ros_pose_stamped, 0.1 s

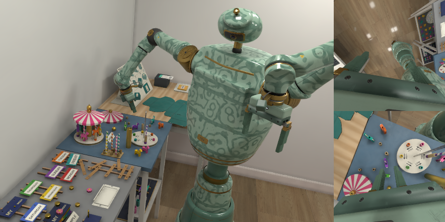R 80 -603 148, -36 10 -93, 26 96 1, 26. L 300 350 502, 0 0 -100, 0 -100 0, 110. Base. Camera 1086 779 948, -61 -67 -42, -76 64 11
right_pose: {position: {x: 0.0803, y: -0.6034, z: 0.1481}, orientation: {x: -0.130, y: -0.973, z: -0.028, w: 0.189}}
right_gripper: {position: 0.0260}
left_pose: {position: {x: 0.3000, y: 0.3501, z: 0.5023}, orientation: {x: 1.000, y: 0.000, z: 0.000, w: 0.000}}
left_gripper: {position: 0.1100}
base: {forward: 0.0000, left: 0.0000, turn_left: 0.000}

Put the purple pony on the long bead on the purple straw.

right_pose: {position: {x: 0.0773, y: -0.6215, z: 0.1037}, orientation: {x: -0.142, y: -0.971, z: -0.027, w: 0.189}}
left_pose: {position: {x: 0.2997, y: 0.3504, z: 0.5026}, orientation: {x: 1.000, y: 0.000, z: 0.000, w: 0.000}}
base: {forward: 0.0001, left: 0.0000, turn_left: 0.000}
